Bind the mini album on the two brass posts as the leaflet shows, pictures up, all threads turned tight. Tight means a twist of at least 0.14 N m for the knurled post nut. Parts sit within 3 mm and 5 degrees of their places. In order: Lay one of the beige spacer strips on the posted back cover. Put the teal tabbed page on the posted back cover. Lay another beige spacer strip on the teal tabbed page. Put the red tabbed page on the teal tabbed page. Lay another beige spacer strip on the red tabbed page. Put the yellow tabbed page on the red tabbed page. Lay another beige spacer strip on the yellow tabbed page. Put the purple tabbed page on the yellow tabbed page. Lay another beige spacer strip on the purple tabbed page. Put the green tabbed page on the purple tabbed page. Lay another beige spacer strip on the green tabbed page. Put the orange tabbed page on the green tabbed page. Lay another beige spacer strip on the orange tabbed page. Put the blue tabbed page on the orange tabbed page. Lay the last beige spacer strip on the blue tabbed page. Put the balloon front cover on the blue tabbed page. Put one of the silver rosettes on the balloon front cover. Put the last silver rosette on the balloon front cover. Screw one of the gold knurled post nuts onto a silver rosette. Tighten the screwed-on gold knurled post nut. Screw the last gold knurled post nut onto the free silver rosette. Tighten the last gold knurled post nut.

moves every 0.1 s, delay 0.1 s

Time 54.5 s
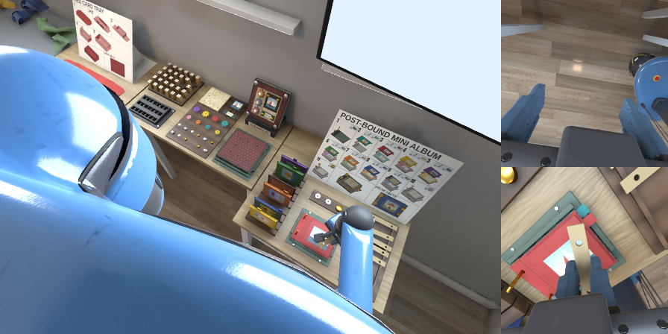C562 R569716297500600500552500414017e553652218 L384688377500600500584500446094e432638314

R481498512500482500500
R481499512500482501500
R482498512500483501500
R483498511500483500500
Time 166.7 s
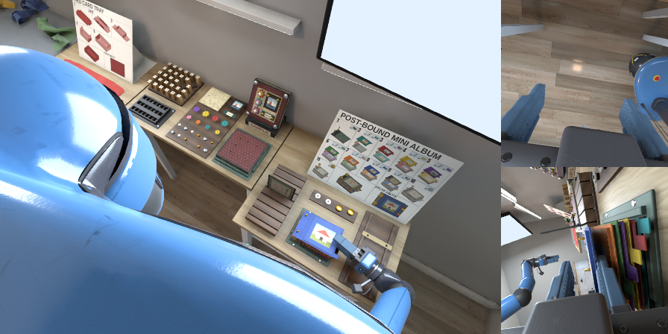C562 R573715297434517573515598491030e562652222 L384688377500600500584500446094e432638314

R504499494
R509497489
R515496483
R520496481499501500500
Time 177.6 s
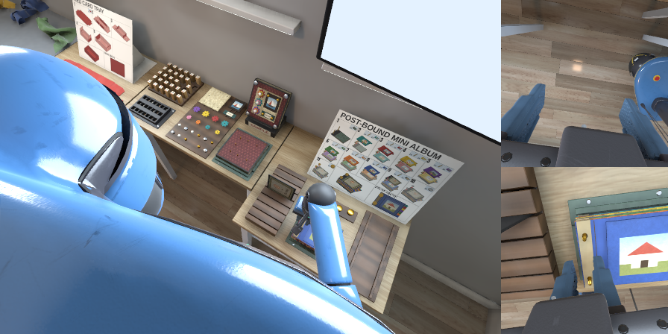C562 R547712312499600502589502455023e551651231 L384688377500600500584500446094e432638314

R498483511503481501500
R497484511503482501500
R497485511504482501500
R497486509504482501500
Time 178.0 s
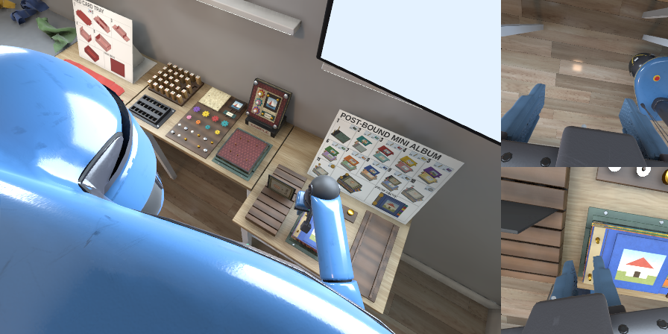C562 R546705317497600506598505482023e551651234 L384688377500600500584500446094e432638314

R498487509504482501500
R497489510503482500500
R497490510503482500500
R497490510504482501500
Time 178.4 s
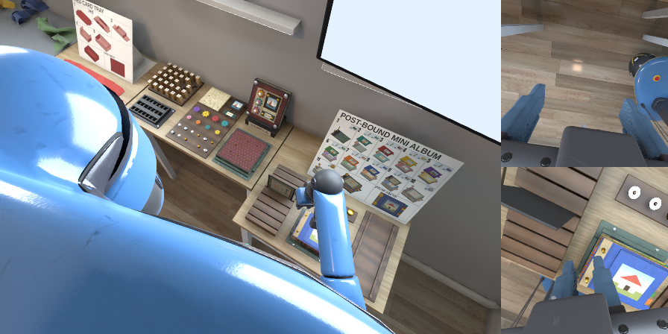C562 R545699321493599510599506510023e551650236 L384688377500600500584500446094e432638314

R497490510504482501500
R497490510504482501500
R497490509503481501500
R497490509503482501500
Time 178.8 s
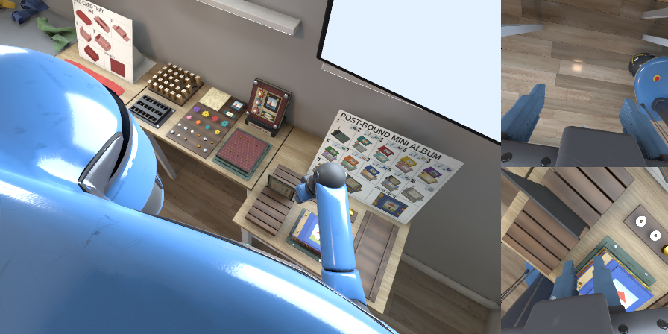C562 R543695326489598513592506538023e552649239 L384688377500600500584500446094e432638313

R496492509504482501500
R497493510504482501500
R497495509503482501500
R497497509503482500500
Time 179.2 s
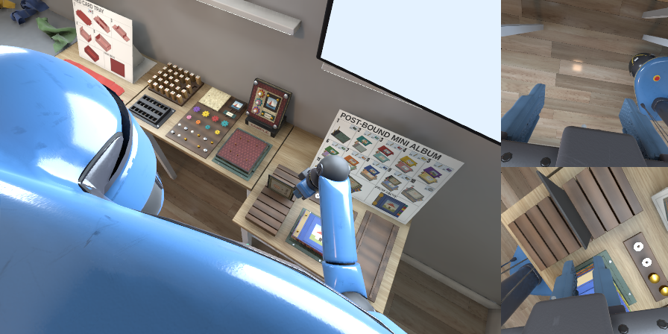C562 R542691330483597515578504562023e552648243 L384688377500600500584500446094e432638314

R497498509504483500500
R497498508504484501500
R498498506503488501500
R499498504501492500500
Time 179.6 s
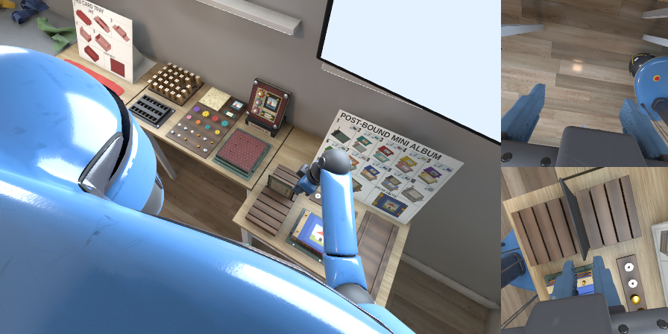C562 R541690334479597515559501581023e552647246 L384688377500600500584500446094e432638313

hold
hold
hold
R498506500501500501500
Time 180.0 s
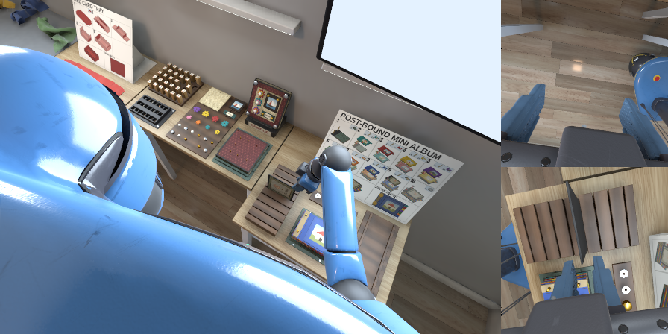C562 R540690335477596514553500585023e553647248 L384688377500600500584500446094e432638313

R496514501
R495520502
R494522503
R495520503
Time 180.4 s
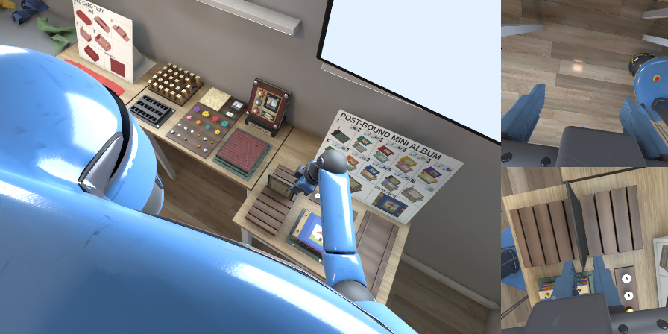C562 R539695336477596515553500585023e552647247 L384688377500600500584500446094e432638314

R497515502
R498508501
hold
hold
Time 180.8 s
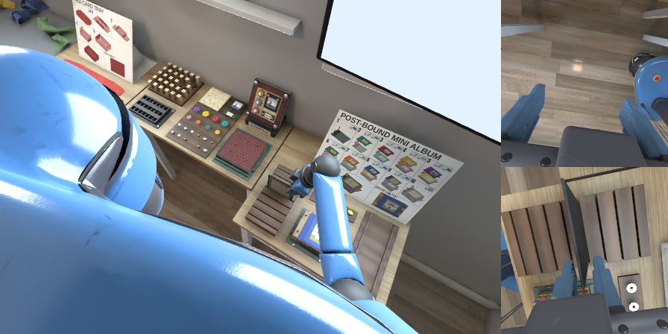C562 R537702336477596515553500585023e552647248 L384688377500600500584500446094e432638313

hold
R500500500500500500477
hold
hold
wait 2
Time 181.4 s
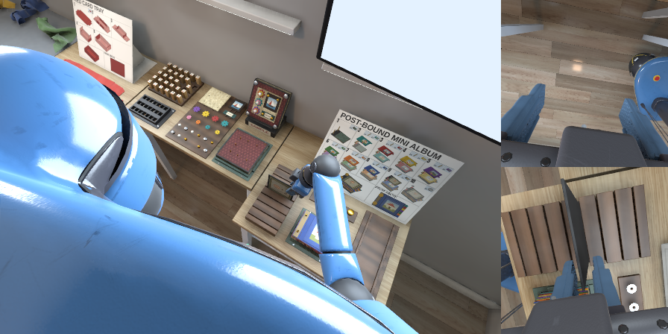C562 R537702336477596515553500585016e552647248 L384688377500600500584500446094e432638313

hold
R500499499
R500492499
R501483500
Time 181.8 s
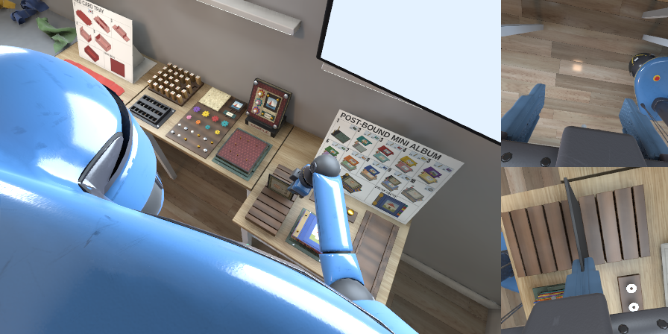C562 R537702336477596515553500585002e552647248 L384688377500600500584500446094e432638314

R502471499
R506464496
R520469487
R535479478
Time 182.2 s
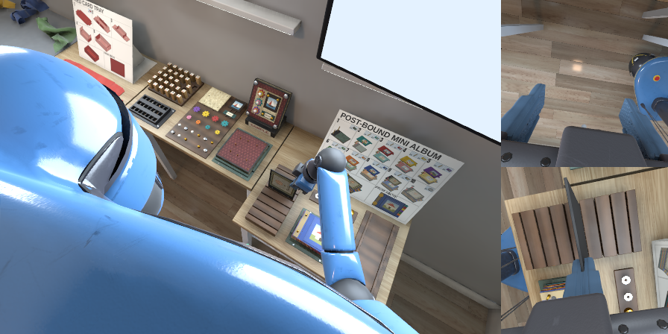C562 R538690336477596515553499585002e552647248 L384688377500600500584500446094e432638313

R543485473
R545488472
R544490471499502502500
R539493471498504504500
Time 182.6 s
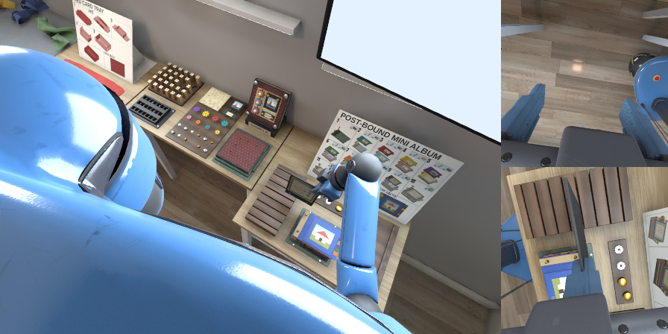C562 R556683325476596515553500585002e556649241 L384688377500600500584500446094e432638314

R524500477497507508500
R510506483497510512500
R502509486496511514500
R500509487496512514500
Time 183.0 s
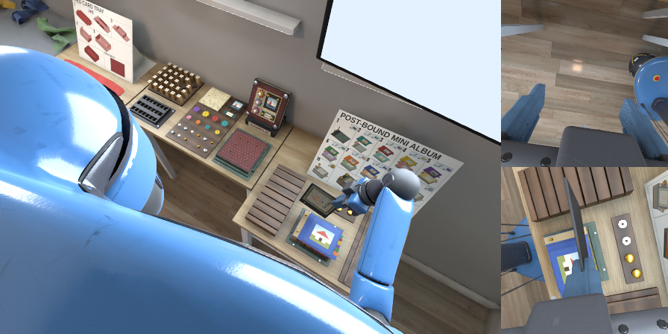C562 R567682315466593515561509579002e559650234 L384688377500600500584500446094e432638314

R500509488497512514500
R501509488497512515500
R501508488497511515500
R500508488496511514500
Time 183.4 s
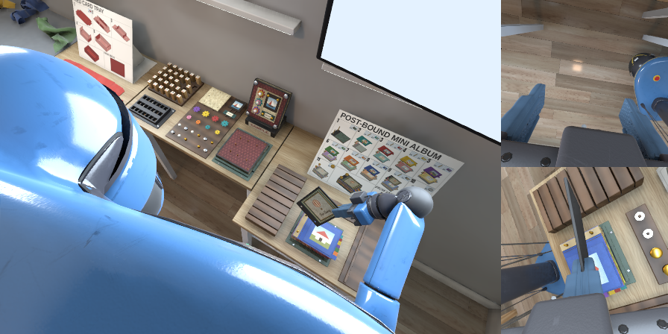C562 R567686309449584518570528566002e559651230 L384688377500600500584500446094e432638314

R500508488496512514500
R501508489497512514500
R501508489497512514500
R501508488496511514500
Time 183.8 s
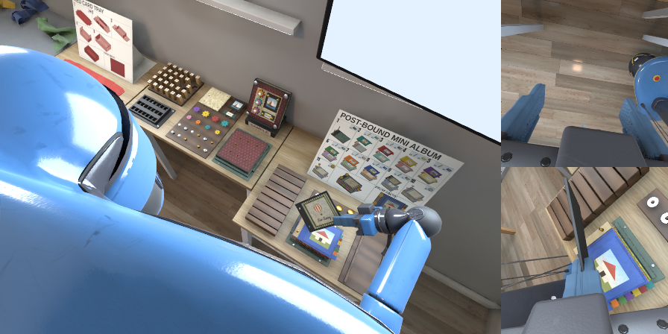C562 R567690304436573524572547551002e558652225 L384688377500600500584500446094e432638313

R501508488497511514500
R501508489497512514500
R502507489496512514500
R502507489496511514500
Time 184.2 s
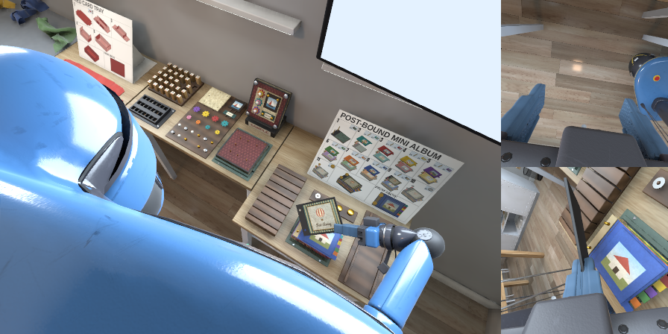C562 R568693299426559533568565535002e557652221 L384688377500600500584500446094e432638314

R502508489497511514500
R502508489497512514500
R503507489496512514500
R503508489497511514500
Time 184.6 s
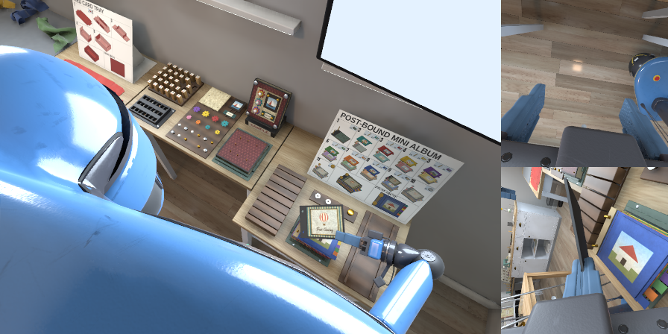C562 R569697294422544544557580520002e555652218 L384688377500600500584500446094e432638313

R503508490497511514500
R503508490496512514500
R503508490496512514500
R503508489497512514500
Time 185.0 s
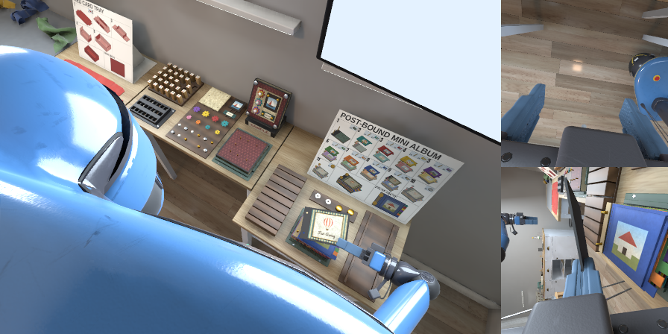C562 R570700290423530556540591507002e553652217 L384688377500600500584500446094e432638314

R504508489497511514500
R504508490497511514500
R502511492497510512500
R500515495497507509500
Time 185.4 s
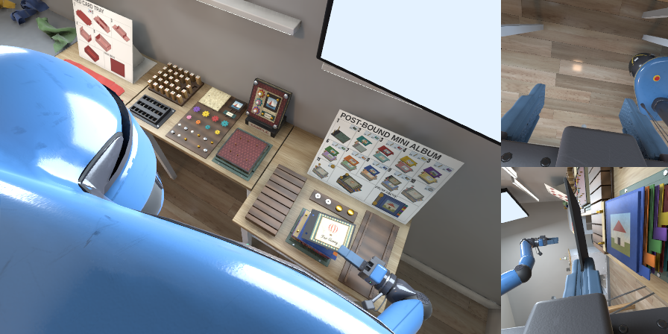C562 R572704285429516569519598497002e552652216 L384688377500600500584500446094e432638314

R498516499499504504500
R496515501500501501500
R497509501
hold
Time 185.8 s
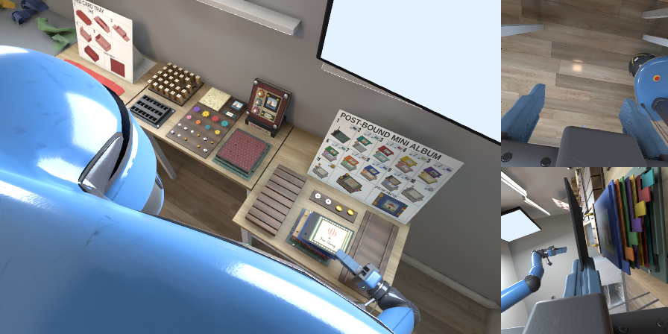C562 R571710284433512574510599494002e554652217 L384688377500600500584500446094e432638314

R500500500
hold
R499500500
R495500503
R490500506500501500500
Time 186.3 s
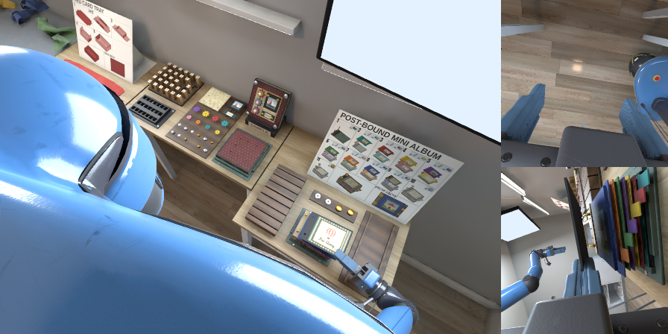C562 R571712284433512573511599494002e555652217 L384688377500600500584500446094e432638314

R488501508
R489501507
R493503504499500498500
R498505501498500497500
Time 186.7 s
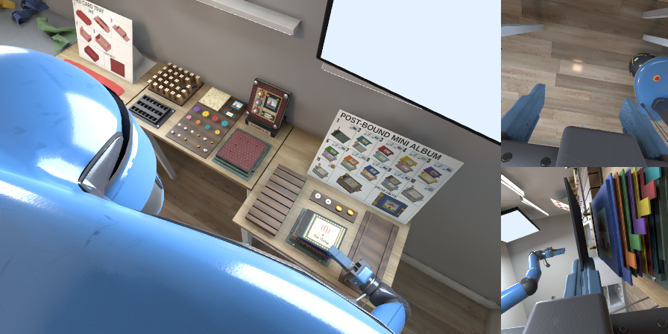C562 R566712287433512574511599493002e552652216 L384688377500600500584500446094e432638314

R500504500498500496500
R500502500498501496500
hold
hold
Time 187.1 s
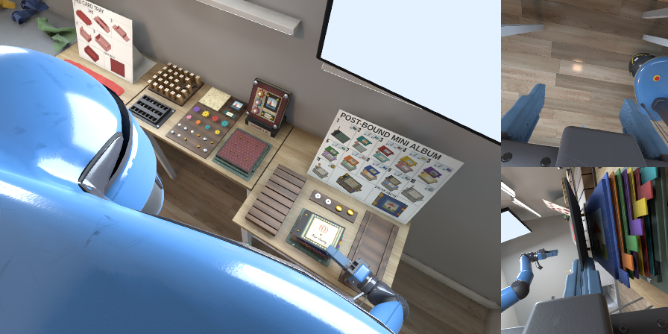C562 R565714288435518574516598490002e550652215 L384688377500600500584500446094e432638313

hold
R500499500500500500528
hold
R500500500
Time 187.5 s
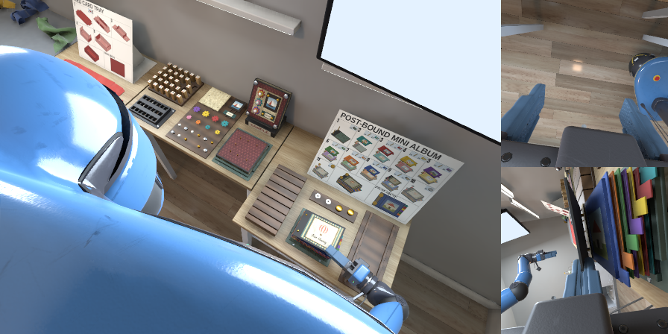C562 R565714288435519574517598490002e549652215 L384688377500600500584500446094e432638314

hold
hold
hold
hold
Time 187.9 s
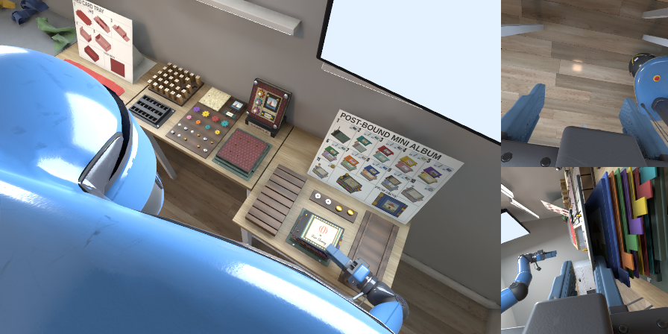C562 R565714288435519574517598490030e549652215 L384688377500600500584500446094e432638314

hold
R501499499
R505498495
R509497489
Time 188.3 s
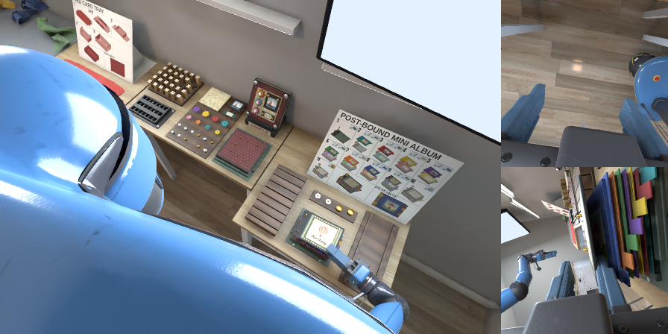C562 R566714287435519574517598490030e549652215 L384688377500600500584500446094e432638314

R515496483500499500500
R517494482500498499500
R511494494500494494500
R502494508500490490500
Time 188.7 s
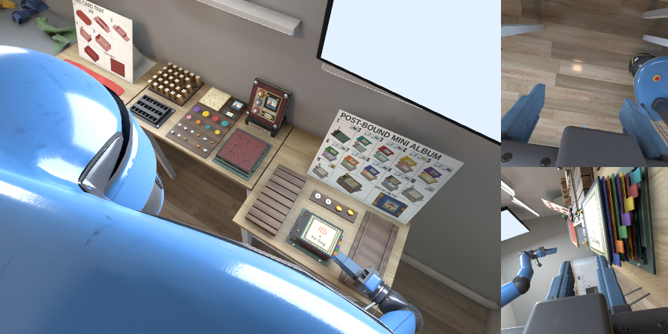C562 R572712281434520572519598490030e551652216 L384688377500600500584500446094e432638314

R497494516501488488500
R496494518501487487500
R496494517501488487500
R497494517501488487500
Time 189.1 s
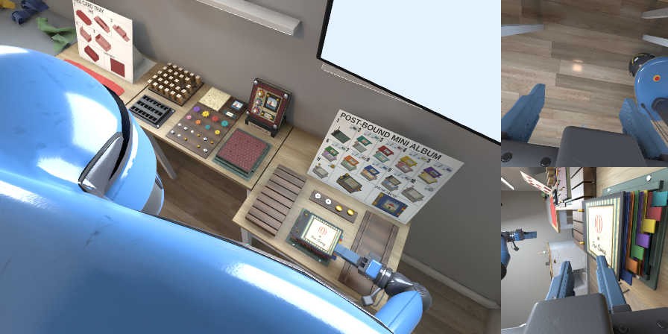C562 R571709288426533559538592496030e553652217 L384688377500600500584500446094e432638313

R497494517501487487500
R497494517501487487500
R497496517501488487500
R498498518501488487500
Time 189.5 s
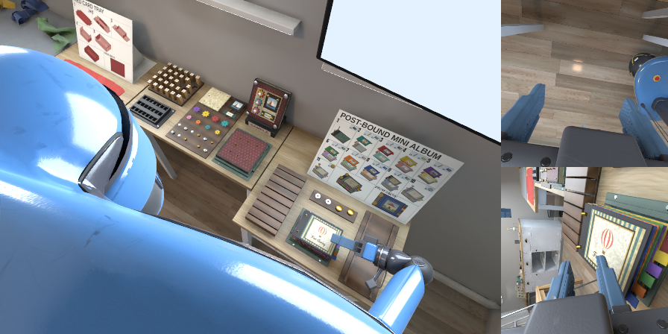C562 R569707296424547545556583507030e556652220 L384688377500600500584500446094e432638314

R498500518501488487500
R499502517501488487500
R499503517501487487500
R499504517501487487500
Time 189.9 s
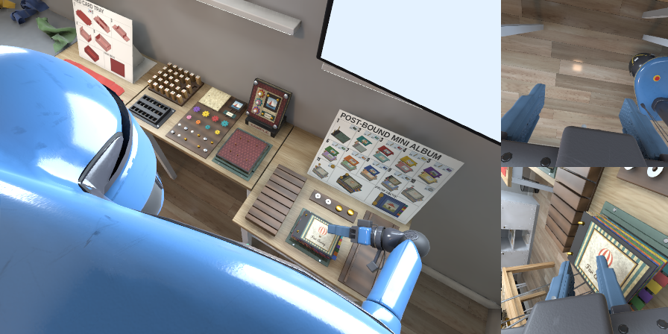C562 R568707303428562532569570520030e560651225 L384688377500600500584500446094e432638313

R498504517501488487500
R498503518501488486500
R499503518501488486500
R500503518501488487500
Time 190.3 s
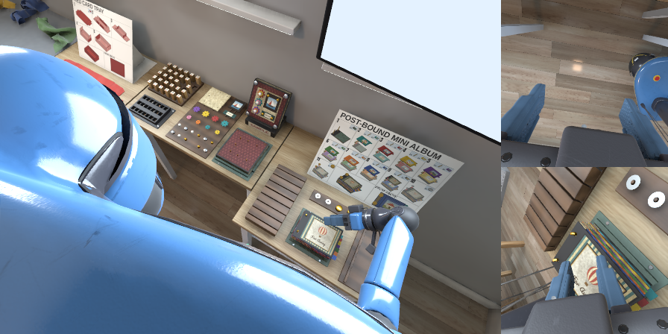C562 R568709311437576519576554535030e562650232 L384688377500600500584500446094e432638314

R500503518501487487500
R500503518501487487500
R500503518501488487500
R500504518501488487500
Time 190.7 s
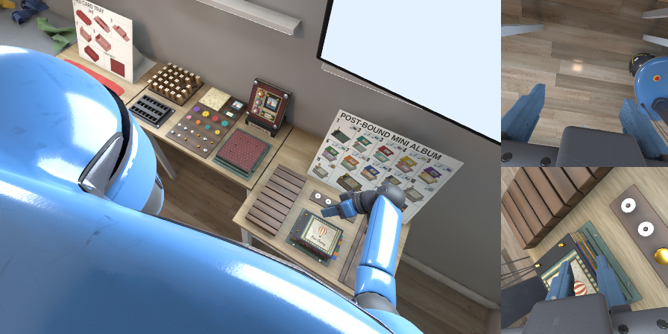C562 R568711319451587509577538551030e564648241 L384688377500600500584500446094e432638313

R500506518501488486500
R500508519501488486500
R500511519501487487500
R500513519501487487500
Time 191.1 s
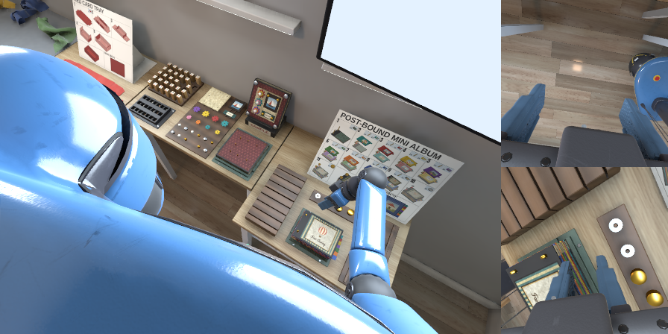C562 R568714328469595503572522566030e563645250 L384688377500600500584500446094e432638314

R501513519501488487500
R501513520501488487500
R501512519501488487500
R500511517501489488500
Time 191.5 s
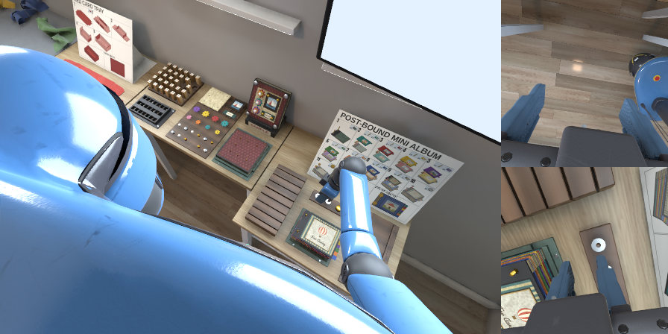C562 R568719335485599499563510577030e561640260 L384688377500600500584500446094e432638313

R500508512501492491500
R500504508501495494500
R500502504
hold
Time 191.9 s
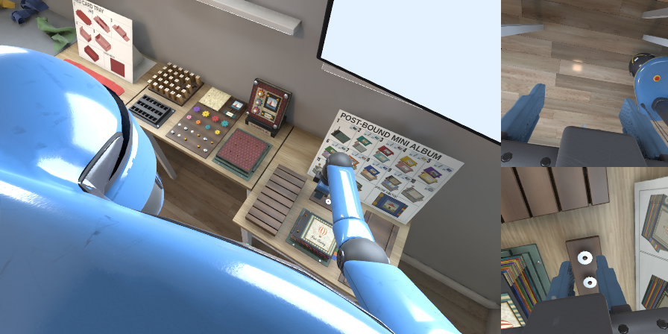C562 R568723341500600499552501585030e559636267 L384688377500600500584500446094e432638313

hold
hold
R500504499
R501508499
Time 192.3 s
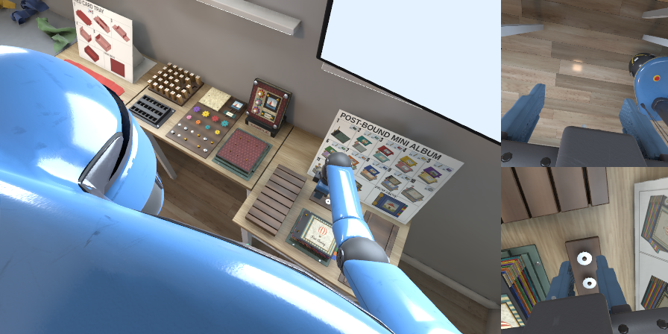C562 R568724342500600500553500585030e559636268 L384688377500600500584500446094e432638314

R501512499
R501513499501500500500
R500512499
R500510499
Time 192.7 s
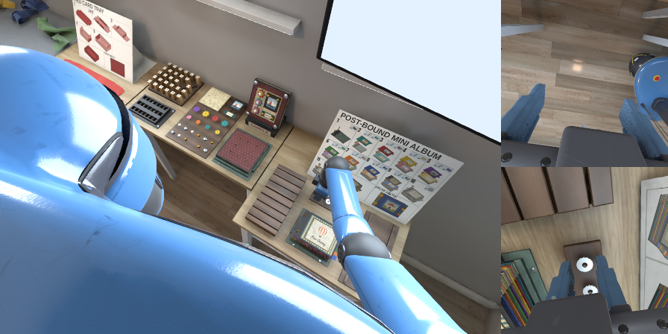C562 R568729341500600500553500585030e559634270 L384688377500600500584500446094e432638313

hold
hold
R500500500
hold
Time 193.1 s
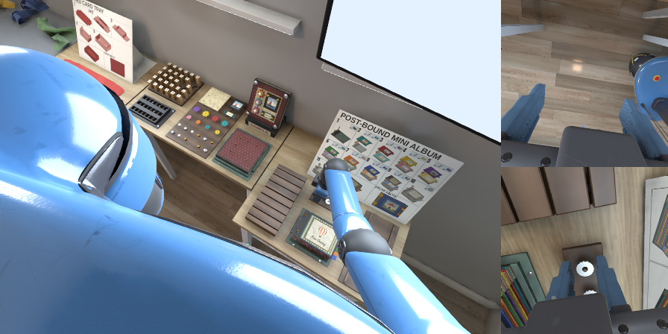C562 R568731341500600500553500585030e559633272 L384688377500600500584500446094e432638313

hold
R500500500500500500470
hold
hold
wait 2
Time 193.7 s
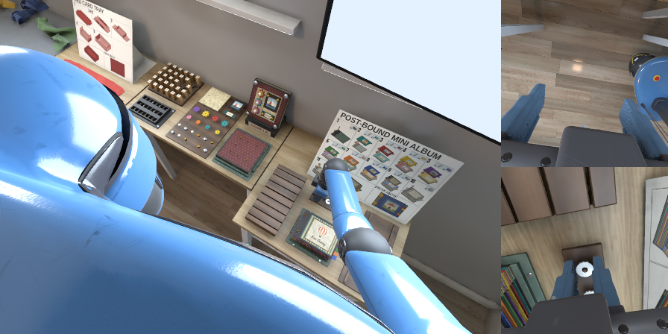C562 R568731341500600500553500585021e559633272 L384688377500600500584500446094e432638313

hold
R500498500
R500493500
R499487499
R495478494
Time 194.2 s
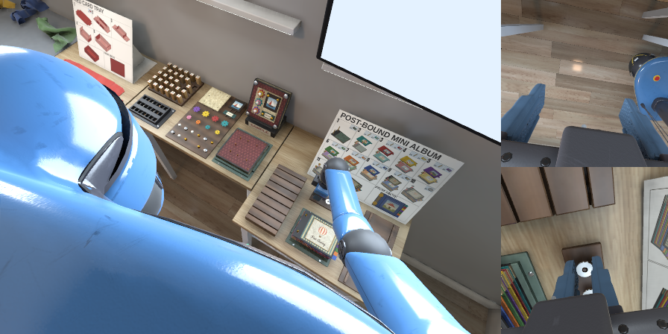C562 R568730341500600500553500585020e559634271 L384688377500600500584500446094e432638313

R491471488
R485470479
R478474471
R473484466
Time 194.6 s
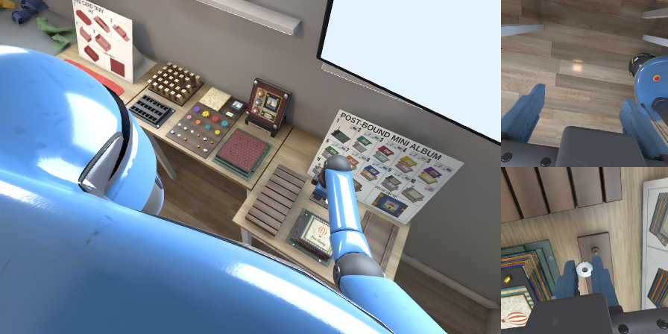C562 R564718336500600501553499585020e556642258 L384688377500600500584500446094e432638313

R471493464
R470499463
R470501462
R472501464
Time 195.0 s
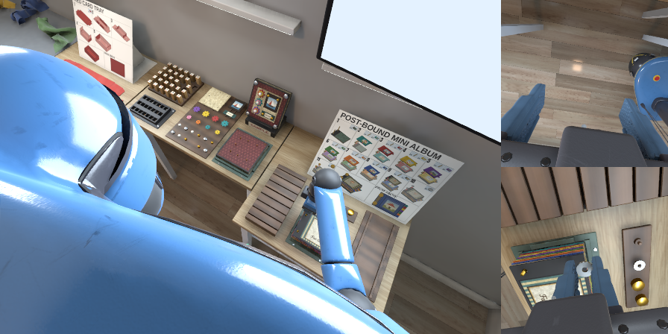C562 R552714321500600501553499585020e552649241 L384688377500600500584500446094e432638314

R475501468
R481501476
R488501485
R494501493
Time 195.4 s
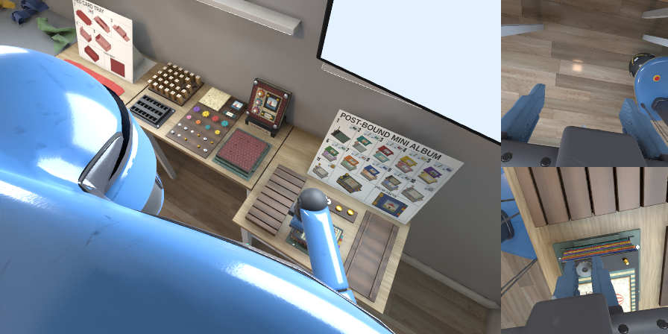C562 R541714307500600501553499585020e551651228 L384688377500600500584500446094e432638314

hold
hold
hold
R503501497
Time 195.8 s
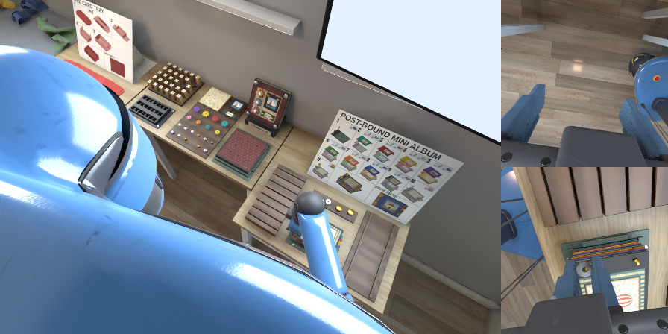C562 R540714305500600500553500585020e551652226 L384688377500600500584500446094e432638313

R506503495
R507505495
R507505495499501500500
R504506497
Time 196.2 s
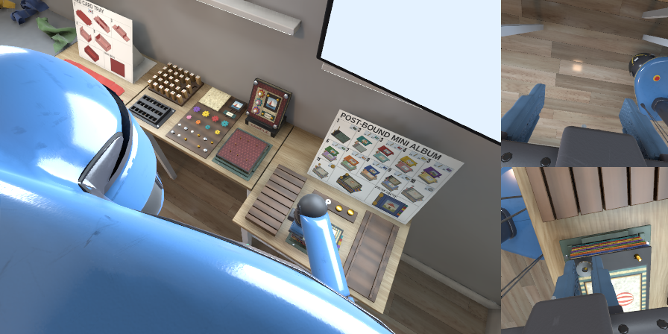C562 R542716304500600500553500585020e551652225 L384688377500600500584500446094e432638314

R502506499500500500500
R500506500
R500506500
R500504500
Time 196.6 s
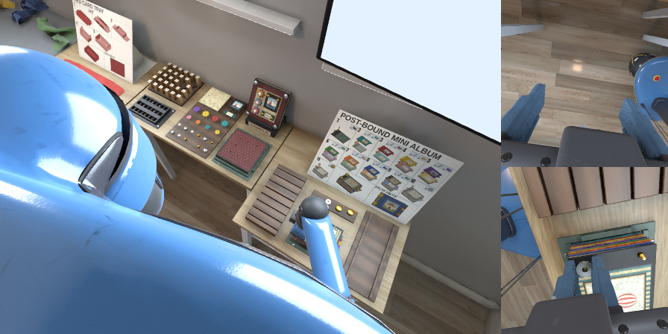C562 R543719303500600500553501585020e551652224 L384688377500600500584500446094e432638313

hold
R500500500
hold
R500500500500500500510
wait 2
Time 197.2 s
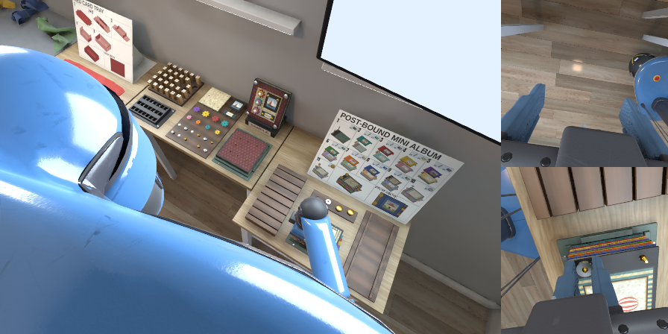C562 R543720303500600500553500585020e551652224 L384688377500600500584500446094e432638313

hold
R500498500
R500493500
R502488501
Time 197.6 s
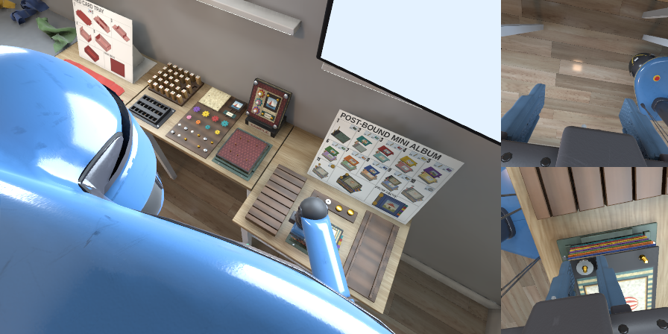C562 R543719303500600500553500585030e551652224 L384688377500600500584500446094e432638314

R509483507
R517481515
R526488524
R532497530
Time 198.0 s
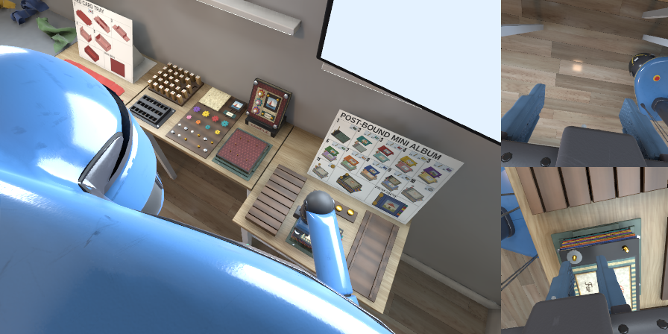C562 R547713307500600500553500585030e552652227 L384688377500600500584500446094e432638314

R535503532
R535507532
R535511531
R533514530
